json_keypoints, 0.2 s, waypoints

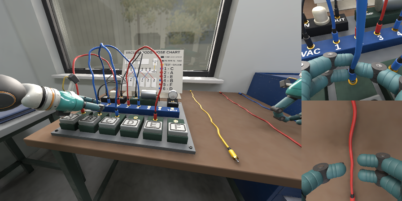R 487 -471 51, -2 0 -100, -14 -99 0, 14, tips 0 -16 130, 12 15 131, -12 15 131. L 565 206 75, 79 -36 -49, -45 -89 -5, 1, tips 0 11 129, 12 -4 131, -12 -10 131. Base. Head 0 23. Camera 201 0 252, 92 0 -39, 0 -100 0
{"right": {"points": [488.9, -471.1, 170.7, 489.2, -454.0, 50.7, 484.5, -487.9, 50.8], "thumb": [0.0, -16.0, 129.6], "index": [11.5, 15.1, 130.8], "middle": [-11.5, 15.4, 130.9]}, "left": {"points": [470.6, 249.7, 134.2, 560.5, 196.4, 74.2, 570.0, 215.5, 75.4], "thumb": [0.0, 11.5, 129.0], "index": [11.5, -4.5, 131.5], "middle": [-11.5, -9.7, 130.8]}, "base": [0.0, 0.0, 0.000], "head": [0.000, 0.402]}

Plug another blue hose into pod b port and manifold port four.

{"right": {"points": [489.1, -470.9, 170.9, 489.5, -453.9, 50.9, 484.8, -487.7, 50.9], "thumb": [0.0, -16.1, 129.6], "index": [11.5, 15.7, 131.0], "middle": [-11.5, 14.9, 131.0]}, "left": {"points": [470.7, 249.8, 129.3, 560.8, 197.0, 69.3, 569.7, 214.9, 70.3], "thumb": [0.0, 3.5, 125.0], "index": [11.5, 3.3, 126.4], "middle": [-11.5, -2.6, 126.9]}}
